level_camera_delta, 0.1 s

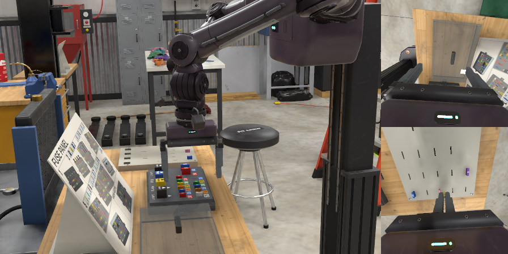R -31 521 1732, 0 100 0, -10 0 100, 4. L -8 401 1063, 0 100 0, -99 0 -10, 110. Base. Camera 565, -1 26 96, 100 3 0

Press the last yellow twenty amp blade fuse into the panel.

R505495448500500500496 L499500500500500500500 B500500500
